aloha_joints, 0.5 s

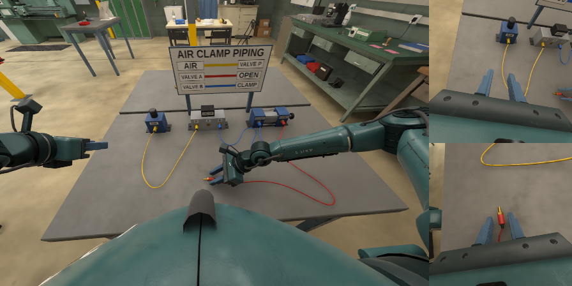R joints 80 41 -117 112 -95 20 -22, 373 -18 881, 5 70 -71, 100 -6 0, 32. L joints 59 98 -65 140 -123 47 47, 409 321 1057, 69 -14 -71, -19 -98 1, 32. Torso joints 447. Base. Head -4 48. Camera 108 -5 1373, 67 -5 -74, -7 -100 0
[1.027, 1.705, -1.136, 2.442, -2.140, 0.826, 0.812, 0.29, 1.399, 0.715, -2.034, 1.959, -1.652, 0.344, -0.378, 0.29, 0.447, 0.000, 0.000, 0.000, -0.071, 0.839]

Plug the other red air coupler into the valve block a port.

[1.028, 1.705, -1.136, 2.442, -2.138, 0.825, 0.811, 0.29, 1.384, 0.695, -2.035, 1.938, -1.659, 0.335, -0.376, 0.00, 0.447, 0.000, 0.000, 0.001, -0.069, 0.837]
